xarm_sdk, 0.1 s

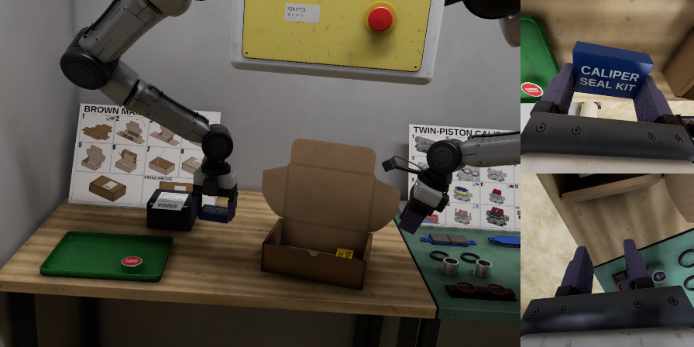R 278 -200 159, 4 34 -94, 99 -12 0, 40. L 299 251 118, 0 0 -100, -6 -100 0, 73. Base. Camera -938 -27 664, 93 13 -33, 16 -99 6
right.set_servo_cartesian([278.1, -199.7, 158.8, -180.0, -19.8, 83.2])
right.set_gripper_position(361)
left.set_servo_cartesian([298.9, 251.1, 118.5, -180.0, -0.2, -3.7])
left.set_gripper_position(663)
base.move(0.0, 0.0, 0.0)

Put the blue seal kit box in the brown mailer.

right.set_servo_cartesian([278.3, -199.9, 158.9, -179.9, -19.7, 83.1])
left.set_servo_cartesian([310.5, 199.2, 118.2, -180.0, -0.2, -5.3])
left.set_gripper_position(642)
base.move(0.0, -0.1, 0.0)
